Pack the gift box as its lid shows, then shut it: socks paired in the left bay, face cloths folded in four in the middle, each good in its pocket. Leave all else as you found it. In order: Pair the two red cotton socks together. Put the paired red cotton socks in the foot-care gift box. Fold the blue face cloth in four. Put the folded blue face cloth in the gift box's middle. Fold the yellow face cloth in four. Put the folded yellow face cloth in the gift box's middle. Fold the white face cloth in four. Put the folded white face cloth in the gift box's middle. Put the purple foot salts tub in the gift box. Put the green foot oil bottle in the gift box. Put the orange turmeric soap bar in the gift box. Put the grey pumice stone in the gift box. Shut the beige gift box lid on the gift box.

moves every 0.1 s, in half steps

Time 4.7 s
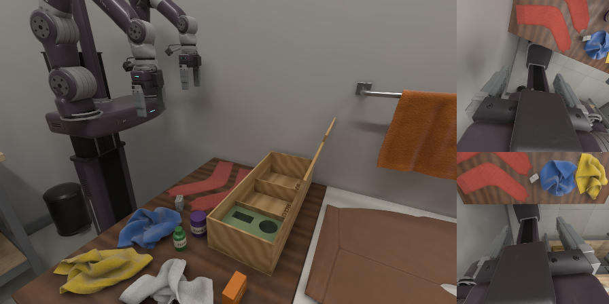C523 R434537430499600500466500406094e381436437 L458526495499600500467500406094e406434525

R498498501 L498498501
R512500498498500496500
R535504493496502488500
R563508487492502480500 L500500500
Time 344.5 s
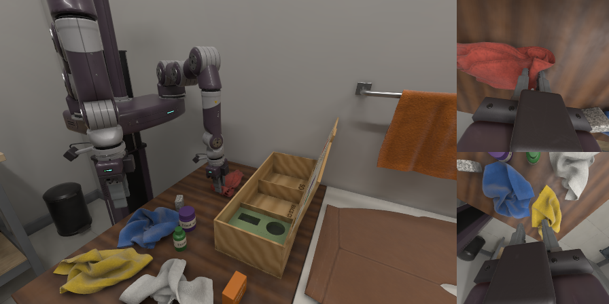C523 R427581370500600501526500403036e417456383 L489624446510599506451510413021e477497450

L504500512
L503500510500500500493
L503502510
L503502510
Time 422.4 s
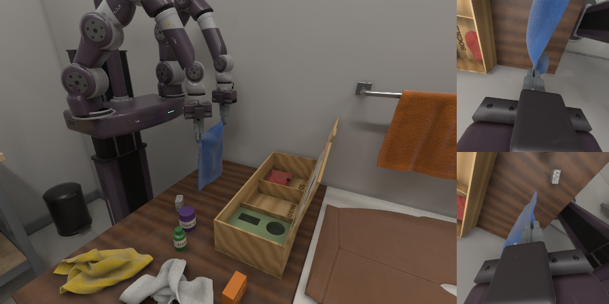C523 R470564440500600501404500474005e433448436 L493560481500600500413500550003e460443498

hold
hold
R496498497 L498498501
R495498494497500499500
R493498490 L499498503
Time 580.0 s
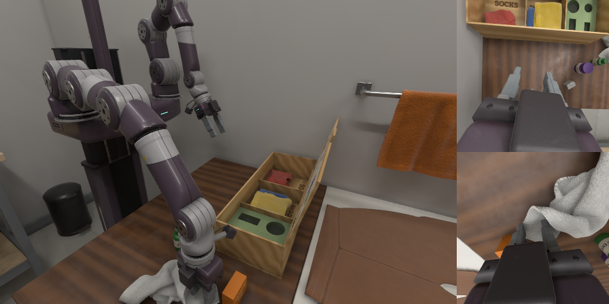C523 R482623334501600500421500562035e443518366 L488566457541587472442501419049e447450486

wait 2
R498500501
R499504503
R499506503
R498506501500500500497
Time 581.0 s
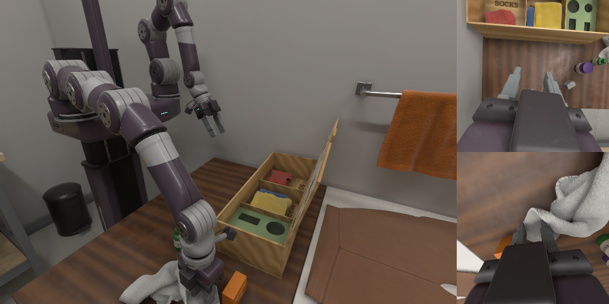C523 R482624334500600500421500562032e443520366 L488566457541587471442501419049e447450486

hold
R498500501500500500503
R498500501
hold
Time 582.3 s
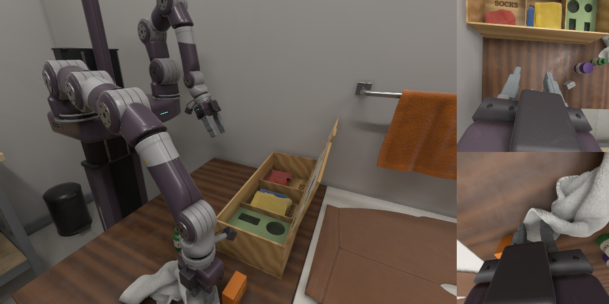C523 R482624334501600500421500562025e443520366 L488566457541587472442501419049e447450486

hold
R498502501
R498502501500500500490
R498502501500500500490
R498502501498500501490
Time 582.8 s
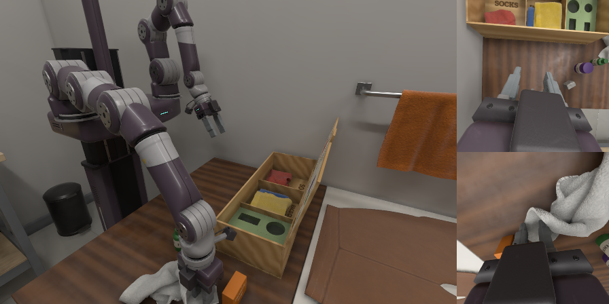C523 R482624334500600501421500562025e443520366 L488566457541587472442501419049e447450486

hold
hold
R499504503499500498503
R499504503499500498494
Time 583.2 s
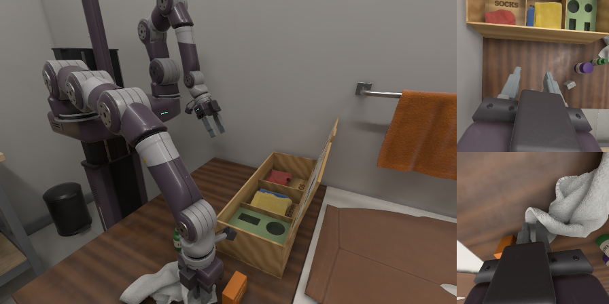C523 R482624334500600500421500562015e443519366 L488566457541587472442501419049e447450486

R498502501
hold
R498502501500500500500
R498502501500500500495
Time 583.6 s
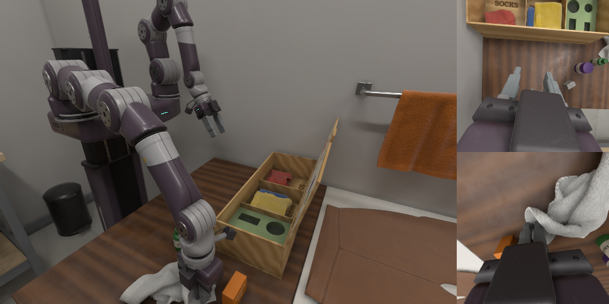C523 R482624334500600500421500561009e443519366 L488566457541587472442501419049e447450486

hold
hold
R498504501
hold
R498502501
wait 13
R498504501
hold
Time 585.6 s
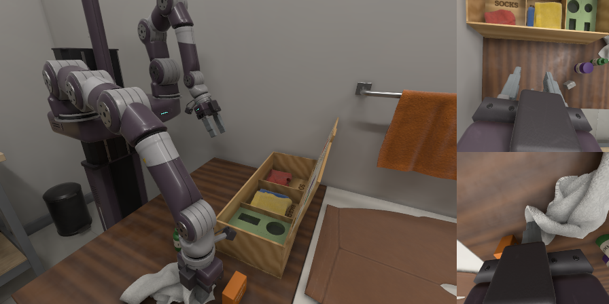C523 R482624334501600500421500561000e443519366 L488566457541587472442501419049e447450486

R498502501
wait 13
R498504501
hold
R498502501
hold
hold
hold
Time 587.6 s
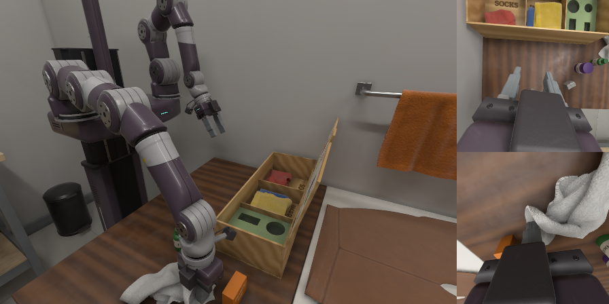C523 R482624334500600500421500561000e443519366 L488566457541587472442501419049e447450486

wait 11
R498504501
hold
hold
R498502501500500500512
hold
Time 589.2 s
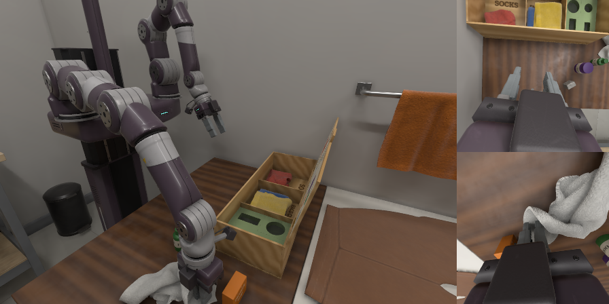C523 R482624334501600500421500561012e443519366 L488566457541587472442501419049e447450486

hold
hold
R499504503500500500512
R499502503
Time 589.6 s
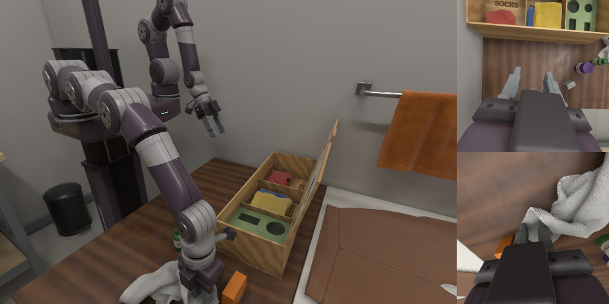C523 R482625334501600500421500561023e443520366 L488566457541587472442501419049e447450486

hold
hold
R496502502500500500512
hold
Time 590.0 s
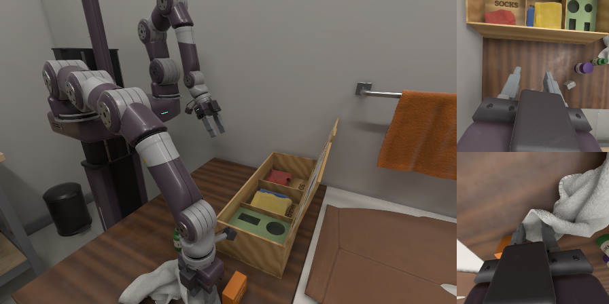C523 R482624334501600500421500561034e443519366 L488566457541587472442501419049e447450486

hold
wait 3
R496504505500500500510
R493506508
R492506511499500498500
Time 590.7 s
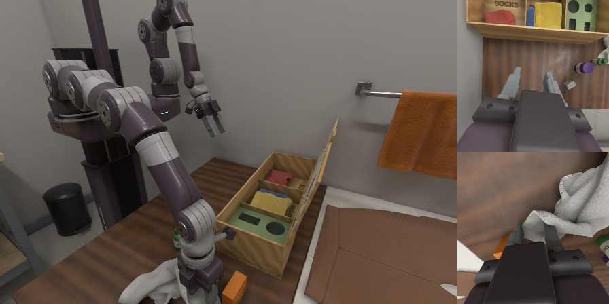C523 R482625334501600500421501561043e443519366 L488566457541587472442501419049e447450486

hold
hold
hold
hold
R496508505500500500490
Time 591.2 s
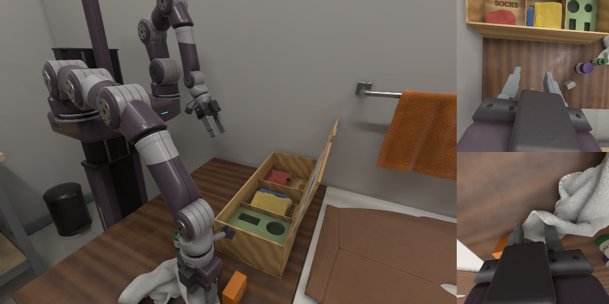C523 R481624335501600499421501561043e443518366 L488566457541587472442501419049e447450486

R496508505500500500490
R497506504500500500500
hold
R499508503500500500490
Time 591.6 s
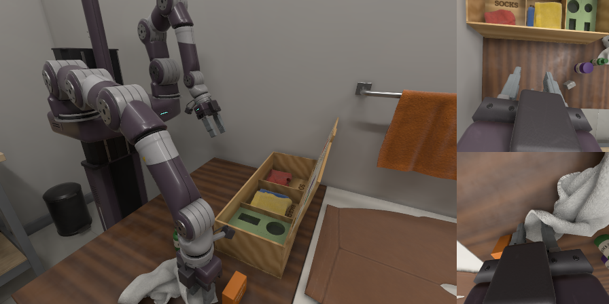C523 R481625335501600500421501561034e443518366 L488566457541587472442501419049e447450486

R499508503500500500490
hold
R498506501
R498506501499500498490
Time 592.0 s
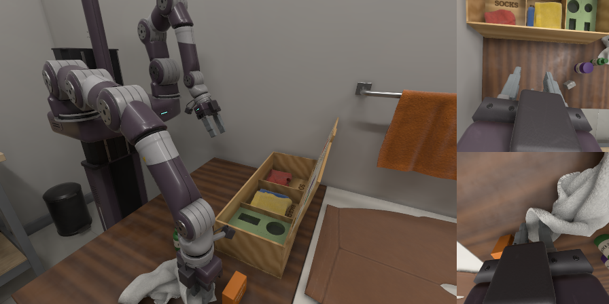C523 R481625335501600500421501561025e443518366 L488566457541587471442501419049e447450486

R498506501499500498490
hold
hold
R498508501500500500492
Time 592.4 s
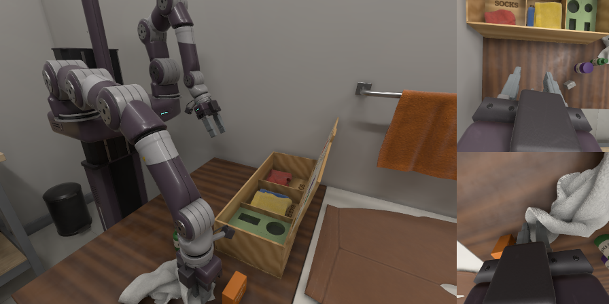C523 R481625335501600500421501561007e443518366 L488566457541587472442501419049e447450486

R499508503500500500492
hold
R498506501
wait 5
R498508501
hold
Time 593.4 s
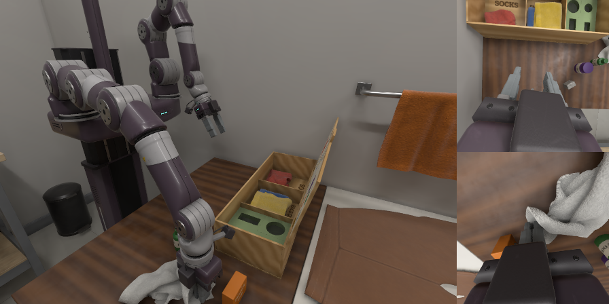C523 R481625335501600500421501561007e443518366 L488566457541587471442501419049e447450486

hold
R498506501
hold
hold
hold
hold
hold
R498508501
hold
R498506501
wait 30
R498508501
hold
R498506501
hold
hold
hold
hold
hold
R498504501
hold
R496504502
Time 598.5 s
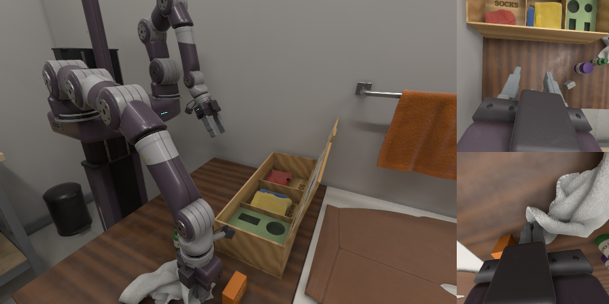C523 R481625335501600500421501561006e443518366 L488566457541587472442501419049e447450486

R496500502
R496498502
R496494502500500500495
R496488502
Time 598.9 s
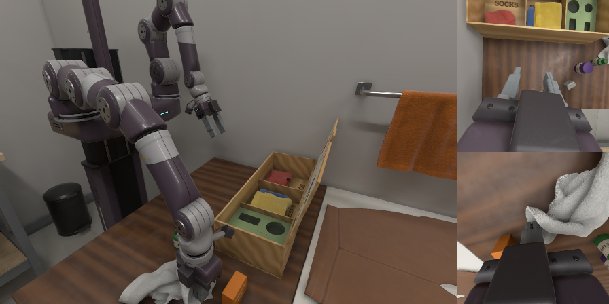C523 R481624335501600500421501561000e443517366 L488566457541587472442501419049e447450486

R496476500
R495466498
R493460499
R496472500
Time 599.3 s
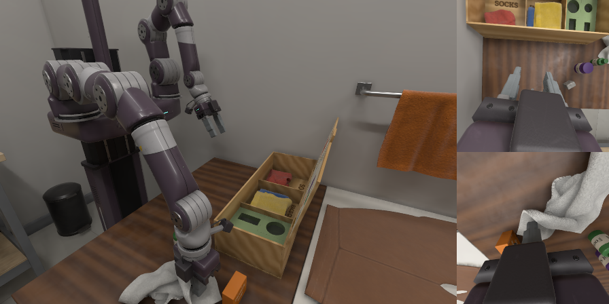C523 R480618335501600500421501561000e443510365 L488566457541587472442501419049e447450486

hold
hold
R500494500500506500510
R500490500498512501516
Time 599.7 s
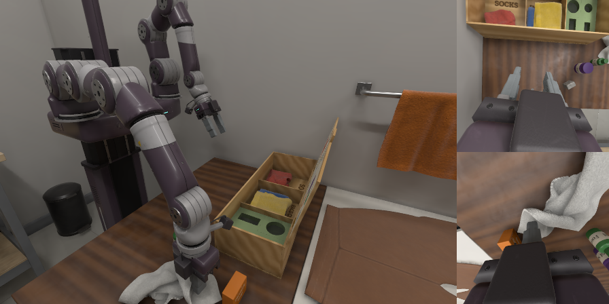C523 R480617335501600500422501562002e443509365 L488566457541587472442501419049e447450486

R501488502498516501500
R499490503501518502507
R501490502501520502500
R500490500500520500508
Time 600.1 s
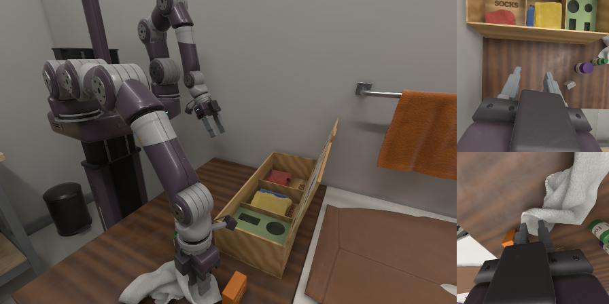C523 R480615335500600500431500572023e443508366 L488566457541587472442501419049e447450486

R500490500500520500500
R500490500500520500506
R501490502500522500500
R501492502500522500504
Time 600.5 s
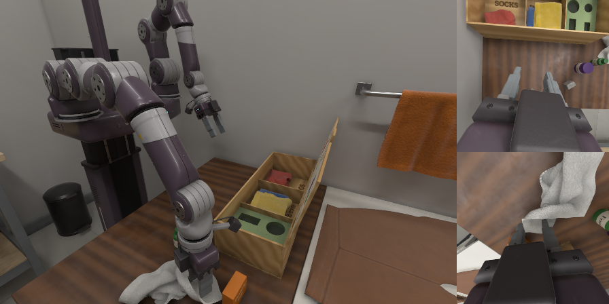C523 R481613334500600500442500582037e443506366 L488566457541587472442501419049e447450486

R501496502500524500500
R501498502500524500503
R501498502500526500500
R500498500500528500503
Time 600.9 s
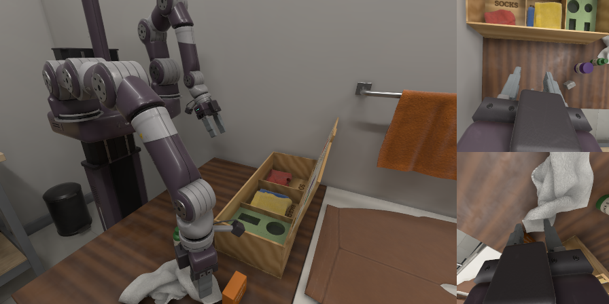C523 R481613335500600500455500590044e444506366 L488566457541587472442501419049e447450486

R500498500500532500500
R501498502500534500500
R501498502499534498500
R501498502499534498505
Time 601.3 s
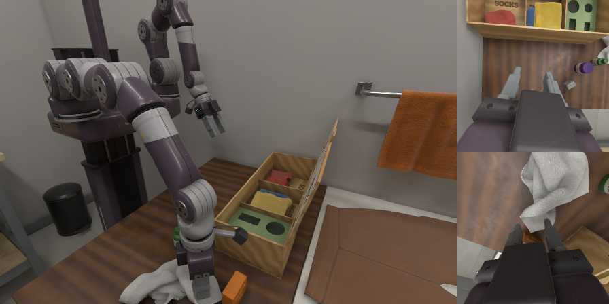C523 R482613334500600500480500598047e444507366 L488566457541587472442501419049e447450486

R503498501500536500500
R503500501500536500500
R501500502500534500500
R501498502500532500503
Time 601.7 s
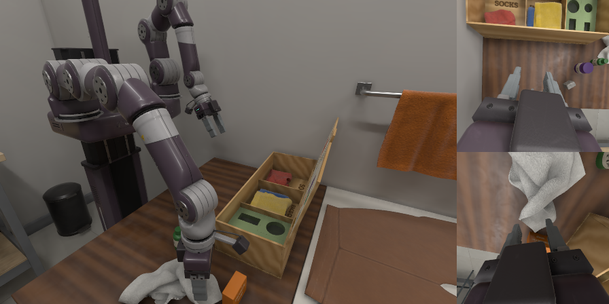C523 R482613334500600500507500600052e444508366 L488566457541587472442501419049e447450486

R501498502500530500500
R501500502500528500500
R499500503500524500500
R499500503499518498500
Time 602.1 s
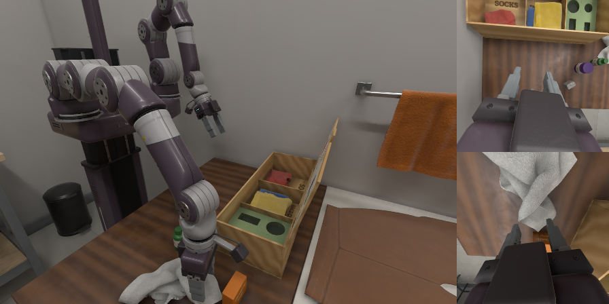C523 R483613334499600500527500596055e444508366 L488566457541587472442501419049e447450486

R500500500499514498500
R498500501500510500500
R498502501500508500500
R499504503
